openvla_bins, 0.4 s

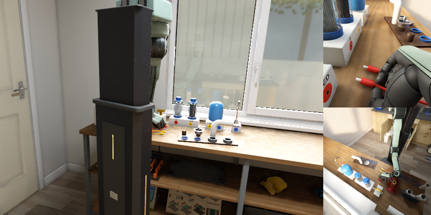R -16 157 1690, 22 75 62, 86 14 -49, 3, tips 23 40 127, 24 72 129, 8 52 88, -13 49 78. Base. Camera 542, 4 -97 -23

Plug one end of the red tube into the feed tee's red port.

128 129 128 128 128 128 19 128 128 128 128 129 128 128 128 128 128 128 128 128 128 128
